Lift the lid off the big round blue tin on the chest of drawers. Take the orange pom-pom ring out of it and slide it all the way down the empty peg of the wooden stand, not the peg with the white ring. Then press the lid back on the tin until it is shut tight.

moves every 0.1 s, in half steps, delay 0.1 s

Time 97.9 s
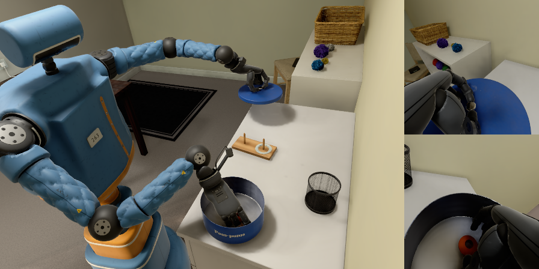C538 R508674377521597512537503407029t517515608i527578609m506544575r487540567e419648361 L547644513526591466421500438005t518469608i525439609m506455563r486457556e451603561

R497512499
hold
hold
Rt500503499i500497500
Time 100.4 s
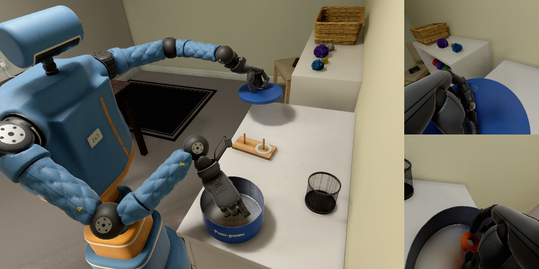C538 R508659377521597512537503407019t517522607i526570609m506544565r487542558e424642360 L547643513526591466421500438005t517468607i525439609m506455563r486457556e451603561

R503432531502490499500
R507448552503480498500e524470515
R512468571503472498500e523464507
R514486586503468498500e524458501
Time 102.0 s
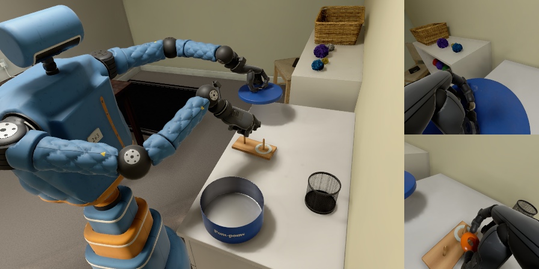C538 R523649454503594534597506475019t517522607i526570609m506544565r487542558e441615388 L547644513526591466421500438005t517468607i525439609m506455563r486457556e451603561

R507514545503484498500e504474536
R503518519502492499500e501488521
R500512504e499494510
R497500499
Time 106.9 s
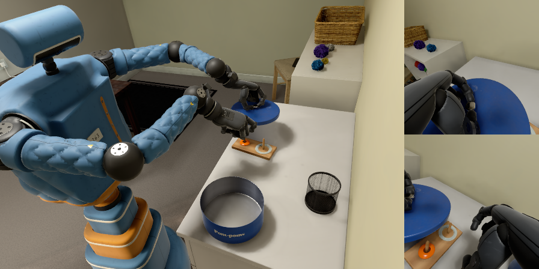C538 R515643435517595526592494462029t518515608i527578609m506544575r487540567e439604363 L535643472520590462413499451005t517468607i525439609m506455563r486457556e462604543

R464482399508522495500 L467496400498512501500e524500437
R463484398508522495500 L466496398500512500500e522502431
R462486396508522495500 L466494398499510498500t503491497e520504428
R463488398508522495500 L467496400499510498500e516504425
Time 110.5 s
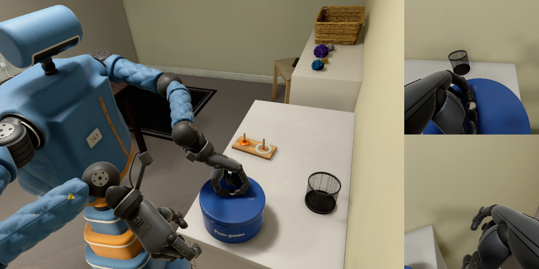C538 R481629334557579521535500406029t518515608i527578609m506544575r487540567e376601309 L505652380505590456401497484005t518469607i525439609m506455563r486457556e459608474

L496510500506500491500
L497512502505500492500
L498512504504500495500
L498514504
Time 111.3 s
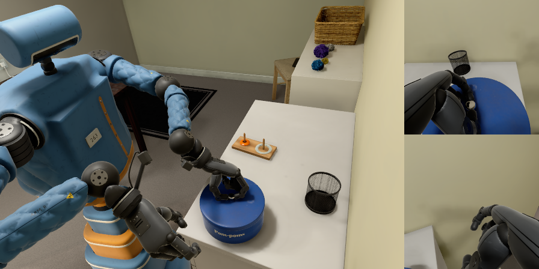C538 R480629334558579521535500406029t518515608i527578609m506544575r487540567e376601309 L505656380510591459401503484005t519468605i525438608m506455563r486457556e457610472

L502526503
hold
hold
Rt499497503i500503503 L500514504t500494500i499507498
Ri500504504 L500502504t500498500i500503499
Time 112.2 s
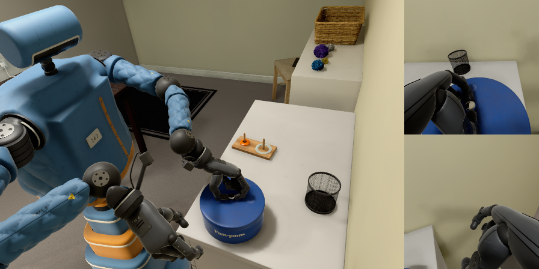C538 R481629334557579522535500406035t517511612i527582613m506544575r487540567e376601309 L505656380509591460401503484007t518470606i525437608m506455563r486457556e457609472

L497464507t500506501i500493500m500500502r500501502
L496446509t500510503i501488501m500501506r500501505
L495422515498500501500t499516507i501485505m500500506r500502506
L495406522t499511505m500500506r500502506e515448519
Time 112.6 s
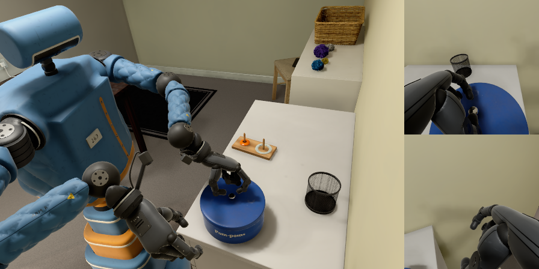C538 R481629334558579521535500406035t517511612i527582613m506544575r487540567e376601309 L505647381509591460401503484021t518479607i526427609m506456567r487459560e459604475

L495404525498500504500t499507503m500500505r500501505e513430525
L495412525498500504500m500501505e510438522
L496432519498500504500r500500502e504460514
L496454512e500470504
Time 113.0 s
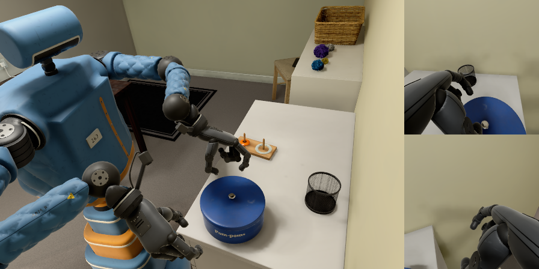C538 R481629334557579522535500406035t517511612i527582613m506544575r487540567e376601309 L504628386507591458401501484034t517488612i527419613m506456574r487460566e462591480

L498476508e499482503
Le499492498
hold
hold
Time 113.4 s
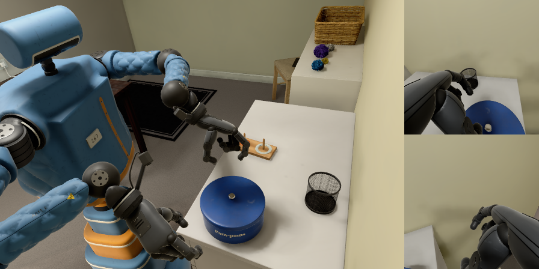C538 R481629334558579521535500406035t517511612i527582613m506544575r487540567e376601309 L504624386507591458401500484034t517489612i527419613m506456575r487460566e462588481

L497498502
hold
hold
L497498502
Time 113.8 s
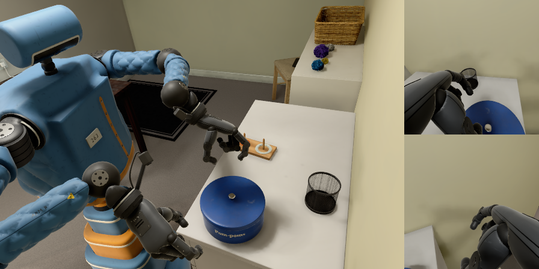C538 R481629334557579521535500406035t517511612i527582613m506544575r487540567e376601309 L504624386507591458401500484034t517489612i527419613m506456575r487460566e462588480

hold
hold
hold
hold
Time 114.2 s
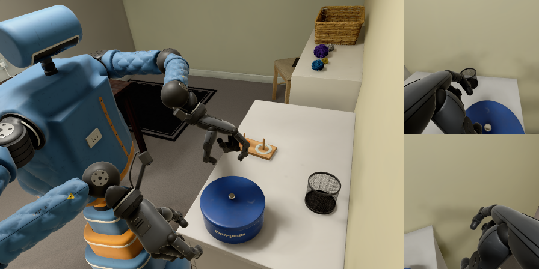C538 R481629334557579522535500406035t517511612i527582613m506544575r487540567e376601309 L504624386507591458401500484034t517489612i527419613m506456575r487460566e462588480

done
